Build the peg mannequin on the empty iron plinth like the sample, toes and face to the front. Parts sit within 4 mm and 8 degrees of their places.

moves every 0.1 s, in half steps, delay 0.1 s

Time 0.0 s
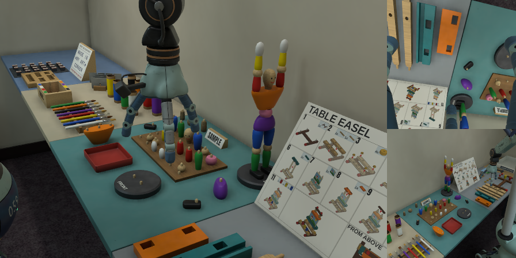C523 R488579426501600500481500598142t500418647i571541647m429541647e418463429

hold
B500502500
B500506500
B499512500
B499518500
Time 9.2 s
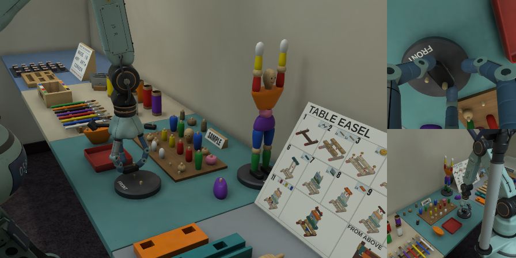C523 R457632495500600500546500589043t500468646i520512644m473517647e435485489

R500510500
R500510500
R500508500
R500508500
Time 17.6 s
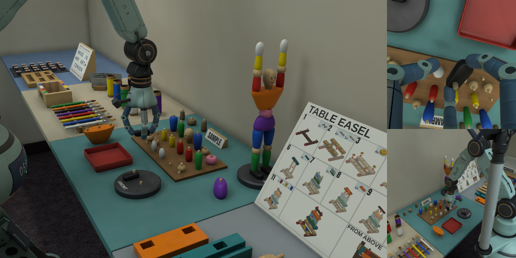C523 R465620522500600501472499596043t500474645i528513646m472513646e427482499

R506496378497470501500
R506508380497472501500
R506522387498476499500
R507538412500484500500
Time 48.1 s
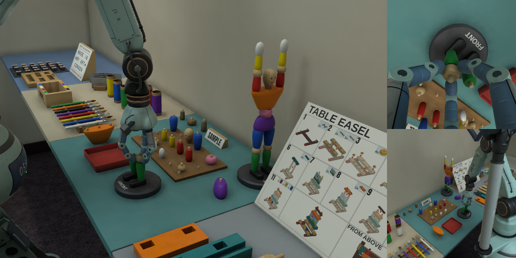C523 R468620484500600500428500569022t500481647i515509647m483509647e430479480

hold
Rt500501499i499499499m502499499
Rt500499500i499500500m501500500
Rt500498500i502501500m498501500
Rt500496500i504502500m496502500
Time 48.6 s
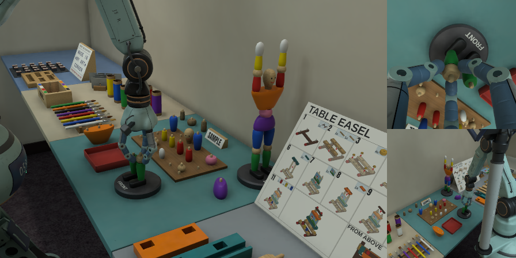C523 R468620484500600500428500569023t500480647i516509647m483509647e431479480

Rt500495500i506504500m495503500
Ri505503500m497502500
Rt500498500i503502500
hold
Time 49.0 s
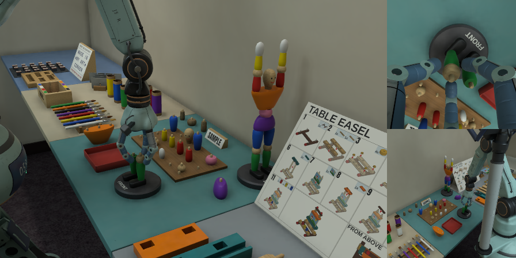C523 R468620484500600500428500569033t500475647i521512647m478512647e431479480

R500496500
R500492500i499500500
R500486500
R500476500
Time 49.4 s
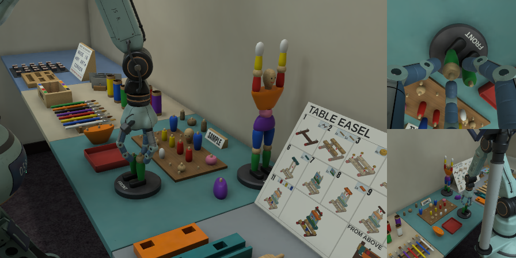C523 R468619484500600500428500569034t500475647i522513647m479512647e430479480

R500470500
R500470500
R500478500
R500490500
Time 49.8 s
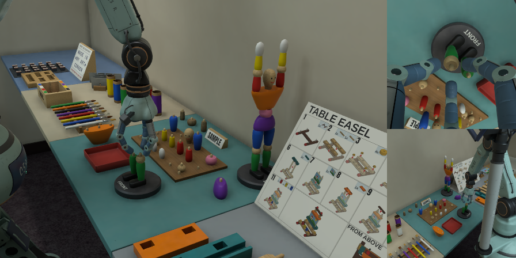C523 R468613484500600500428501569033t500475647i521513647m479512647e426475479

hold
hold
hold
R505484504t500493500i507504500m493504500
R515468511
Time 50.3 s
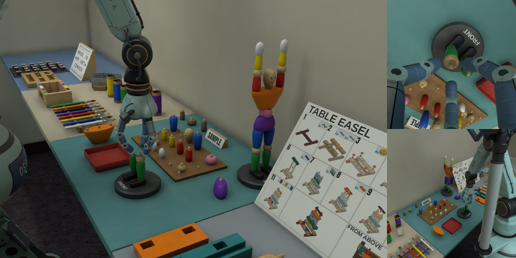C523 R468612484500600500428500569033t500475647i521513647m479512647e425474479

R539468531500508500500t500494500
R560482548500518500500
R575514561500528500500
R580544567500536500500
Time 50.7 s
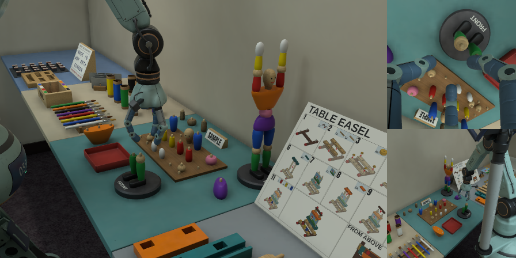C523 R476607490500600500433500574048t500468647i528516647m472516647e424474481

R576566566500540500500
R566578558501538498500
R548580542501528498500
R529570528501516498500
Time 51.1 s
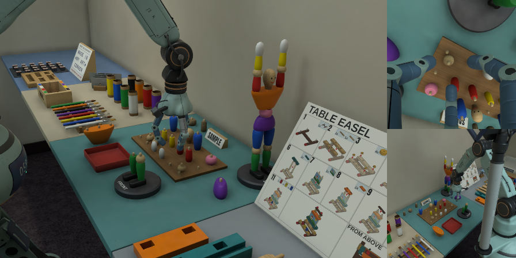C523 R492619504499600499456500590049t500468647i528517647m472516647e439490489

R514552515
R505534506
R500516500
hold
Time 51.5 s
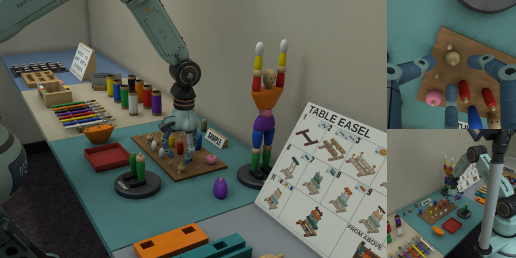C523 R496631508500600499462500593049t500468647i528517647m472516647e445500493

hold
hold
R498512499t500505500i495497500m505497500
R498526499
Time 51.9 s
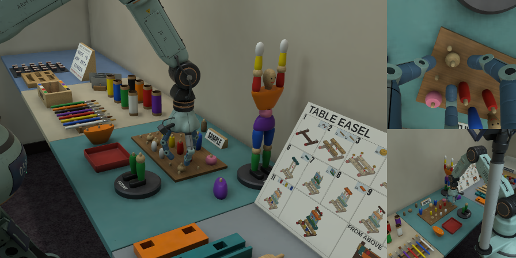C523 R496632508500600500462500593049t500468647i528517647m472516647e445500493

R498534499t500505500i495497500m505497500
R498532499t500505500i495496500m505497500
R498526499t500505500i495497500m505497500
R500518500t500505500i495497500m505497500
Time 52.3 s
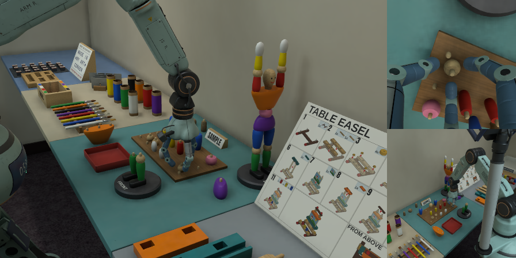C523 R495638507500600500462500592036t500474647i523513647m477513647e447504493

R500510500t500505500i494497499m506497499
Rt500505500i494497499m506497499
Rt500505500i495497500m505497500
Rt500501500i499500500m501500500
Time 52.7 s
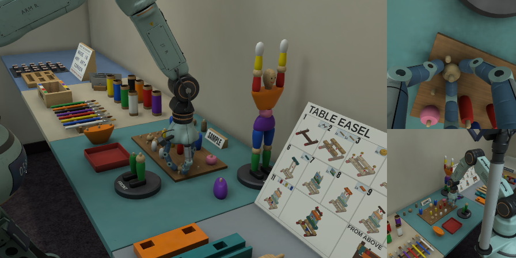C523 R496641507500600500462500593023t500480647i517510647m483510647e448506494

Rt500502499i497498498m503499498
hold
Rm503498498
hold
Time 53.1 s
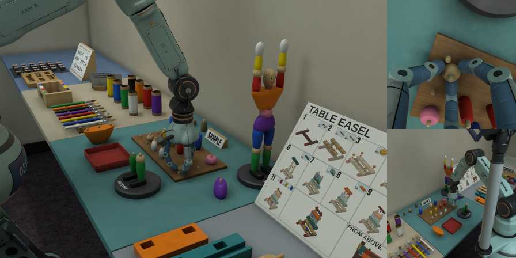C523 R495641507500600500462500593022t500481647i516509647m484510646e448506494

Ri497499499
hold
hold
R498480499
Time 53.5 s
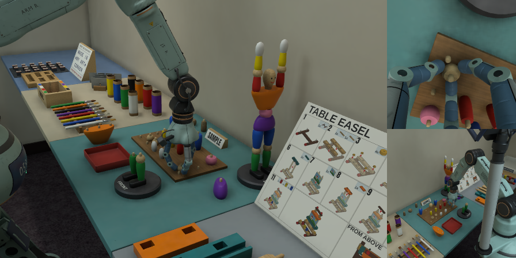C523 R495641507500600500462500593022t500481647i516509647m483509646e448506494

R492456498500502500500
R474428490500514500500
R454406479500530500500
R434400469500546500500
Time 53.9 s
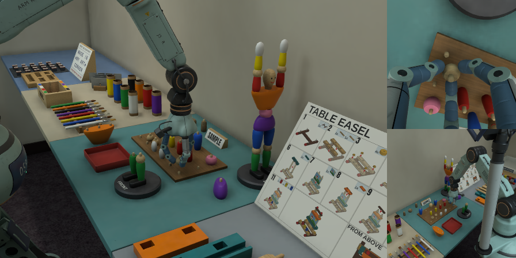C523 R493632506500600500466500594022t500481647i516509647m483509646e444498492

R420406462499558502500
R410426459499558502500
R406448458499552502500
R415486463499540502500
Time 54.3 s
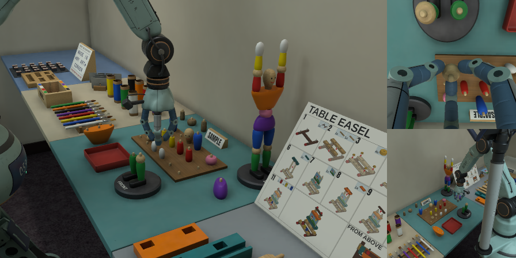C523 R477612499501600500504500600022t500481647i516509647m483509646e428478486

R433520473499524502500
R463534484499510502500
R485528493
R496516499
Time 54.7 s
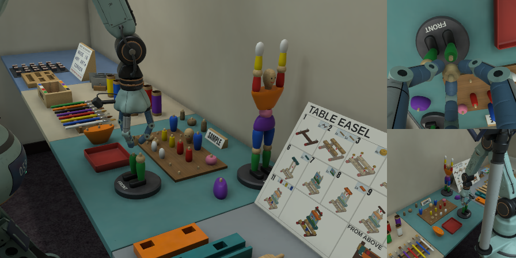C523 R462613493501600500524500597022t500481647i516509647m483509646e423473484

R498506499
hold
hold
hold
R502504501497500503500
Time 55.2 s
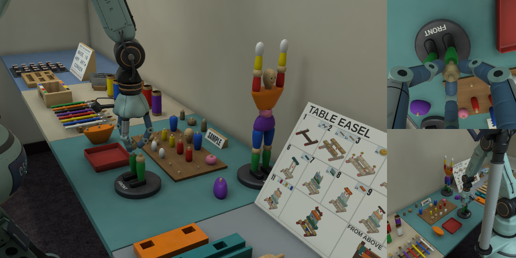C523 R462615493500600500524500597022t500481647i516509647m483509646e424475484

R502508501494500505500
R502510501
R500510500497500501500
R500508500
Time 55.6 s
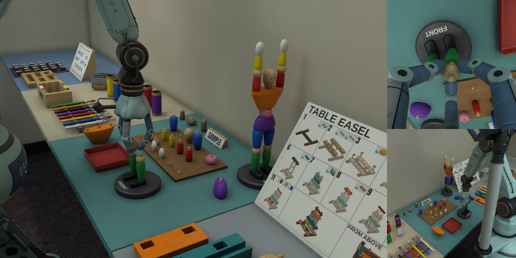C523 R462617493498600498524503597022t500481647i516509647m483509646e426476485

R500508500
R500508500
R500508500
R500510500
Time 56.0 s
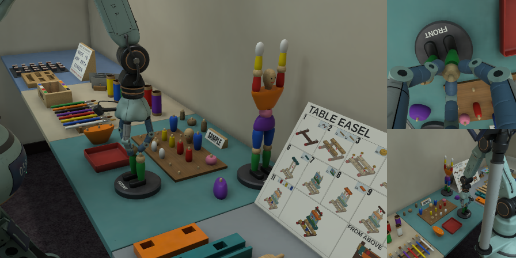C523 R462619493498600497524504597022t500481647i516509647m483509646e427477485

R499510502m502499500
hold
hold
hold
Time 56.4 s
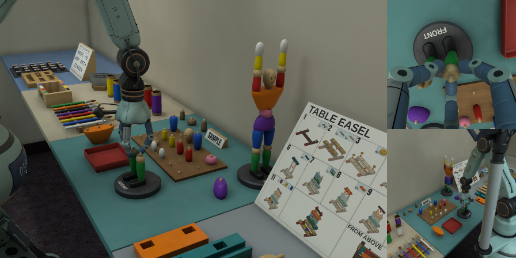C523 R462620493498600497524504597022t500481647i516509647m483509647e429478486

Rt500501499i499499499m502499499
Rt500499500i500499500m500500499
Rt500498500i502501500m498501500
Rt500496500i504502500m496502500
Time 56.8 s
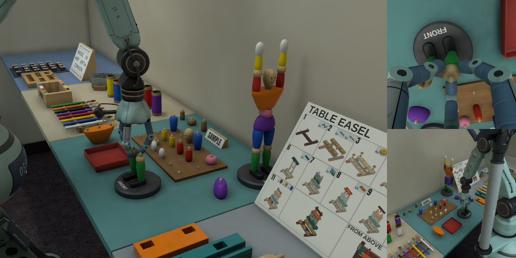C523 R462620493498600497524504597023t500480647i516509647m483510647e429478486

Rt500495500i504503500m495503500
Rm497502500
Rt500498500
hold
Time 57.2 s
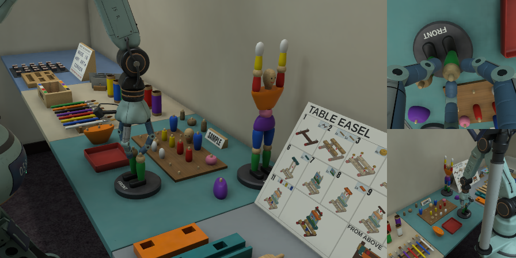C523 R462620493498600497524504597033t500475647i520512647m479512647e428478486

R500498500i501500500
R500494500
R500484500
R498476499
R498472499
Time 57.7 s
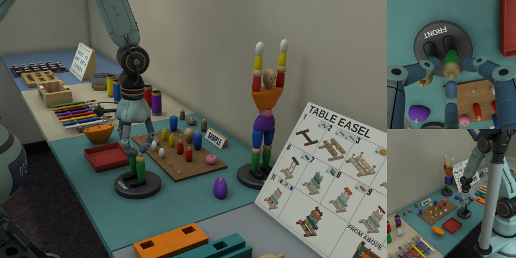C523 R462619493498600497524503597033t500475647i521512647m479512647e427477486

R500470500
R500478500
R500490500
hold
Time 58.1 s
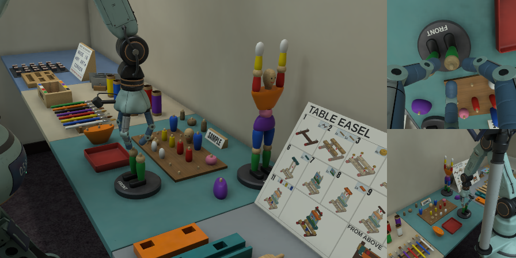C523 R462613493498600497524503597033t500475647i521512647m479512647e423474484

hold
R502480507503500499500t500489500i510506500m490506500
R506460521
R514454555503500497500
